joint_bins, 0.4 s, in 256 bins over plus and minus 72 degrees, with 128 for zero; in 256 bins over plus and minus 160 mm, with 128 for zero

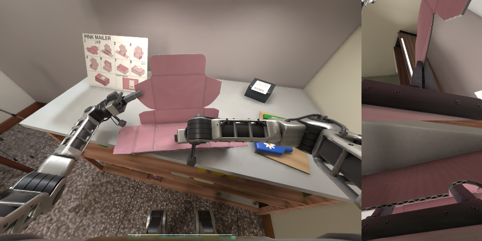R joints 61 26 -89 117 34 -89 85, 400 -40 18, 45 4 -89, -9 100 0, 100. L joints 26 28 -14 68 140 -72 -80, 530 173 159, 29 -91 31, 94 21 -26, 2. Torso joints 388. Base. Head 0 49. Camera 116 0 459, 66 0 -75, 0 -100 0

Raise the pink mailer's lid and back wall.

128 128 128 128 128 128 128 231 128 128 128 128 127 135 135 0 128 128 128 128 128 128
